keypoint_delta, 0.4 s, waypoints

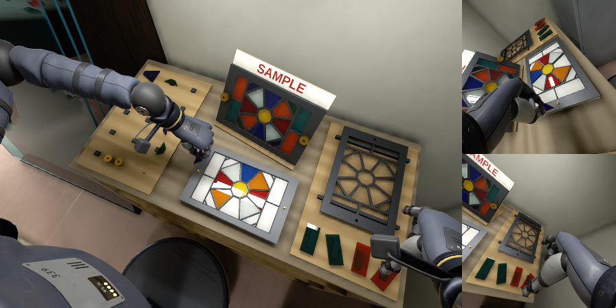R 277 458 47, 0 100 0, 54 0 84, 72, tips 15 -12 123, 15 106 124, 6 44 74, -10 40 66, -21 39 60. L -106 635 293, -6 100 -2, -97 -6 24, 0, tips 15 -41 124, 17 -55 126, 6 -45 63, -10 -43 56, -22 -42 51. Base. Camera 708, -2 91 42, 100 3 0

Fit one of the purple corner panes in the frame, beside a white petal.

R500500500503500503498500496t500500500i500500500m500500500r500500500l500500500 L586502404500499504491498487t502492497i501508497m500500500r500501500l501501501 B500500500
